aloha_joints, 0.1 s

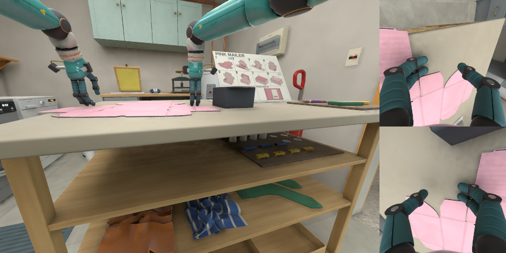R joints 124 37 -87 35 -86 77 35, 764 -168 26, 29 -3 -96, -94 16 -29, 58, tips 0 -38 145, 12 36 146, -12 37 146. L joints 127 47 -105 40 -68 54 11, 815 233 38, 51 -7 -86, 85 -11 52, 58, tips 0 38 146, 12 -37 146, -12 -37 146. Torso joints 351. Base. Head -13 15. Camera 182 -20 61, 95 -21 -25, -22 -98 0
[2.217, 0.817, -1.833, 0.700, -1.191, 0.938, 0.199, 0.46, 0.000, 0.038, 0.146, 0.012, -0.037, 0.146, -0.012, -0.037, 0.146, 2.171, 0.643, -1.516, 0.606, -1.502, 1.348, 0.610, 0.46, 0.000, -0.038, 0.145, 0.012, 0.036, 0.146, -0.012, 0.037, 0.146, 0.351, 0.000, 0.000, 0.000, -0.219, 0.253]

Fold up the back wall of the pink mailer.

[2.211, 0.809, -1.829, 0.686, -1.188, 0.940, 0.190, 0.46, 0.000, 0.038, 0.145, 0.012, -0.037, 0.146, -0.012, -0.037, 0.146, 2.167, 0.644, -1.517, 0.610, -1.504, 1.343, 0.613, 0.47, 0.000, -0.038, 0.145, 0.012, 0.038, 0.147, -0.012, 0.037, 0.146, 0.351, 0.000, 0.000, 0.000, -0.219, 0.253]
